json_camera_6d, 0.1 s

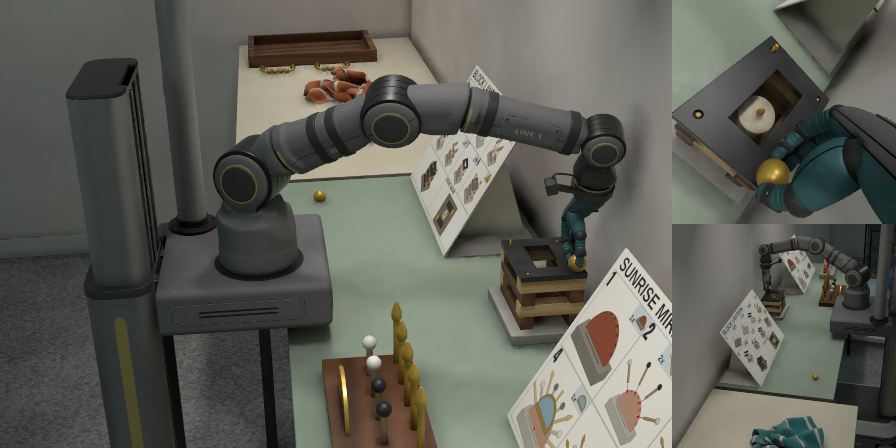R 386 56 1520, 4 100 8, -3 -8 100, 22, tips 13 22 104, 18 56 105, 3 57 104. Base. Camera 836, -3 -91 -42
{"arm": {"position": [0.386, 0.056, 1.520], "rotation": [-0.999, 0.045, -0.030, -0.034, -0.080, 0.996], "gripper": 0.022, "thumb": [0.013, 0.022, 0.104], "index": [0.018, 0.056, 0.105], "middle": [0.003, 0.057, 0.104]}, "base": [0.000, 0.000, 0.000]}

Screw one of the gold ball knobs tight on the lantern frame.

{"arm": {"position": [0.387, 0.055, 1.522], "rotation": [-0.973, -0.071, 0.221, 0.227, -0.077, 0.971], "gripper": 0.007, "thumb": [0.015, 0.041, 0.098], "index": [0.017, 0.045, 0.102], "middle": [0.003, 0.051, 0.103]}, "base": [0.000, 0.000, 0.000]}
